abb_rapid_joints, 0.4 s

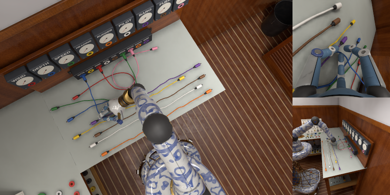R joints -2 53 -5 97 -107 -63 93, 545 191 887, 1 82 -58, 86 28 42, 16, tips 0 -16 147, 14 8 147, -14 8 146. Torso joints 562. Base. Camera 342 50 2018, 16 -9 -98, -50 -87 0
MoveAbsJ [-1.9,53.2,-4.7,97.3,-106.9,-63.0,92.5], vmax, fine, tool0;
g_MoveTo 15.9;
Set_thumb [0.0,-15.7,146.6];
Set_index [13.8,8.0,146.9];
Set_middle [-14.2,7.7,146.3];
Set_torso [562.1];
Set_base [0.0,0.0,0.0];

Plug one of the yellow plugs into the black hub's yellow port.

MoveAbsJ [-3.9,55.6,-3.5,96.2,-105.0,-60.7,92.7], vmax, fine, tool0;
g_MoveTo 16.0;
Set_thumb [0.0,-16.1,147.1];
Set_index [13.3,8.0,146.7];
Set_middle [-14.8,8.2,146.2];
Set_base [0.3,0.0,0.0];
